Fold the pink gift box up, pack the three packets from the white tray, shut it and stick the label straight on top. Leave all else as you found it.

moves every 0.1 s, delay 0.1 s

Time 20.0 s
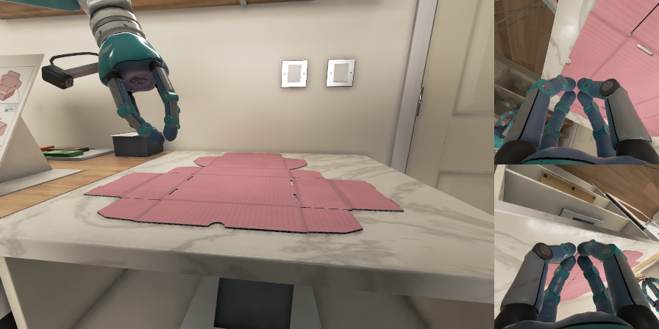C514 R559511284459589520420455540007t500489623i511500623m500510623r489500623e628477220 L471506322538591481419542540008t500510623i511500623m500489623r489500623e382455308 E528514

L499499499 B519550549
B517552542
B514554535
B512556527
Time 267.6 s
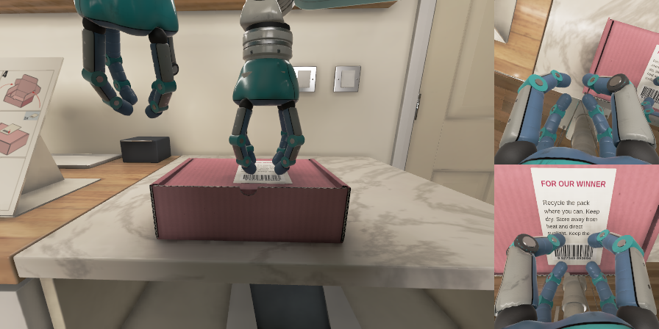C514 R507516321501600504567502426039t500473623i526500623m500526623r474500623e573465292 L468495315479589541554476581024t500519623i518500623m500482623r481500623e407437291 E504514

hold
R500500499
R500500499
Rm500501500
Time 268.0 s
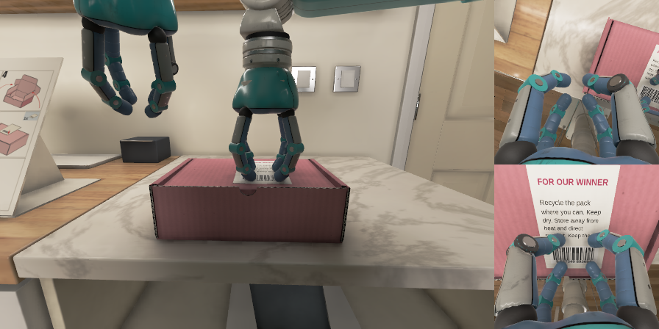C514 R507517321501600504567502426039t500473623i526500623m500526623r474500623e573465292 L468495315479589541553476581024t500519623i518500623m500482623r481500623e408437291 E504514

Rr499500500
R500502499
R500503499
Rm500501501r499500501
hold
Rm500502501
Ri501500501r498500501
R500500499501500500500t500495501i506500501m500507501r493500501 Lt500504500i504500500m500496500r497500500
R500484499503500500500t500488501i513500501m500514501r486500501 Lt500512500i513500500m500487500r488500500
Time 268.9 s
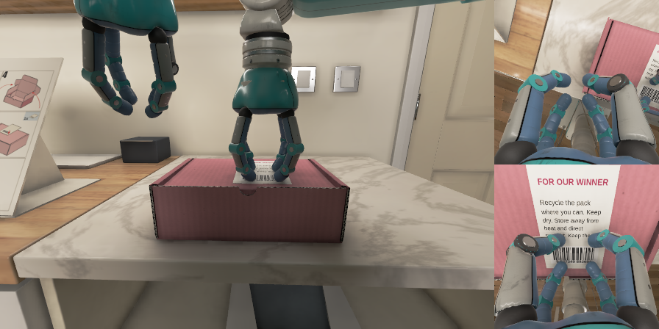C514 R507517321501600504567503426040t500473623i527500623m500526623r474500623e573465292 L468495315479589541554476581024t500519623i518500623m500482623r481500623e408437291 E504514

R502466499505500500500t500490500i514500500m500515500r484500500 Lt500515500i515500500m500485500r485500500
R508459498504500500500t500495500i507500500m500507500r493500500
R517464498t500499499i501500499m500500499r500500499
R529469499
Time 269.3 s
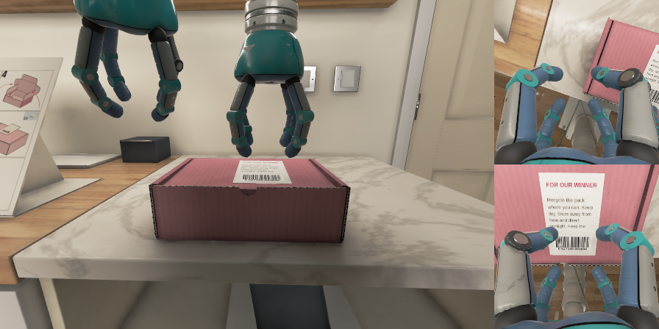C514 R509504321501600509567506426063t500463624i539500624m500539623r461500623e577457291 L468495315479589541553476581052t500534624i532500623m500468623r467500623e408437291 E504514

R540472498m500498500r502500500 Lr499500500
R551477497i499500500
R554483497
R535491498
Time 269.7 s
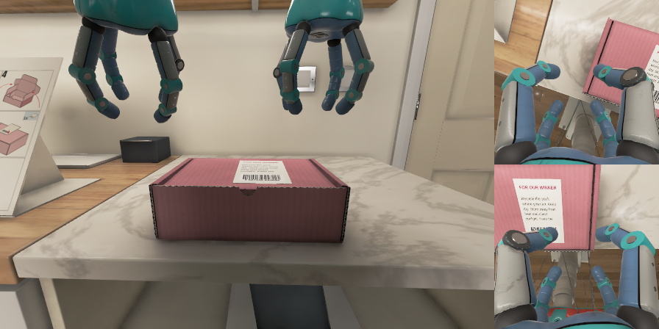C514 R525494320500600509567507426061t500463623i537500623m500537623r463500623e590453287 L468495315479589541553476581055t500534623i534500623m500466623r466500623e408437291 E504514

R511496499
hold
R499499499
hold
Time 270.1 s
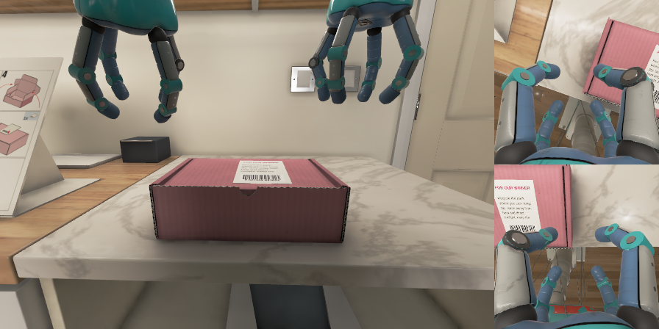C514 R534492320500600509567506426060t500463623i537500623m500537623r463500623e597453284 L468495315479589541553476581055t500534623i534500623m500466623r466500623e408437291 E504514

hold
hold
L500499499
hold
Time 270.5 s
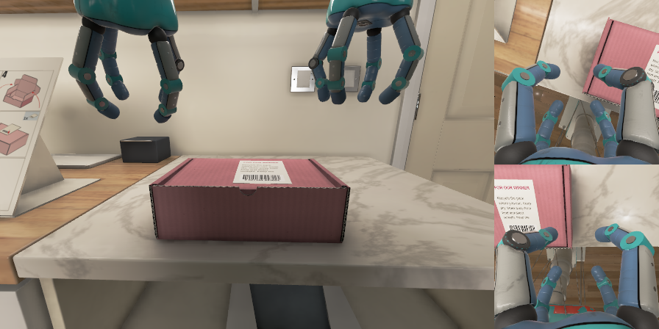C514 R534492320501600509567506426060t500463623i537500623m500537623r463500623e597453284 L468495315479589541553476581055t500534623i534500623m500466623r466500623e408437291 E504514

hold
hold
hold
hold
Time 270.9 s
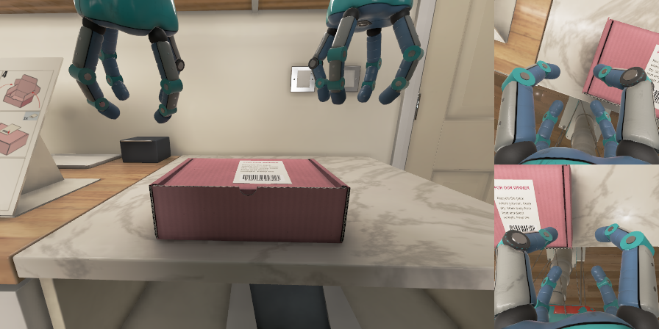C514 R534492320501600509567506426060t500463623i537500623m500537623r463500623e597453284 L468495315479589541553476581055t500534623i534500623m500466623r466500623e408437291 E504514

hold
hold
hold
hold
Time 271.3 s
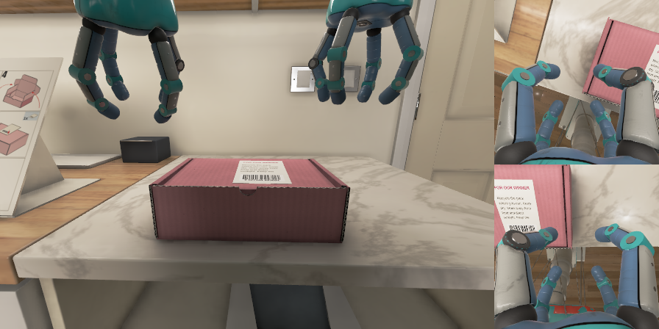C514 R534492320501600509567506426060t500463623i537500623m500537623r463500623e597453284 L468495315479589541554476581055t500534623i534500623m500466623r466500623e408437291 E504514

done
